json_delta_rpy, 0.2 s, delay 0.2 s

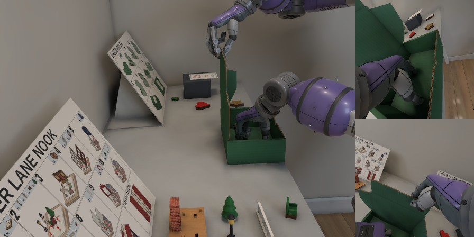R 594 -85 1044, 11 27 -96, 99 -2 11, 0, tips 15 40 124, 24 52 126, 5 52 124, -10 41 61. L 518 -6 797, 1 0 -100, -56 83 0, 68, tips 14 -4 124, 24 -87 125, 7 -87 125, -10 -40 65. Base. Camera 707 864 1273, 2 -92 -40, -100 1 -7

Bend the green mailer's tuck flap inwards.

{"right": {"position": {"x": -1.8, "y": -0.1, "z": -0.2}, "rotation": {"roll": 0.0, "pitch": -2.3, "yaw": -0.4}, "ring": {"ring_x": 0.0, "ring_y": 1.0, "ring_z": -2.4}}, "left": {"grip": 0.69}}
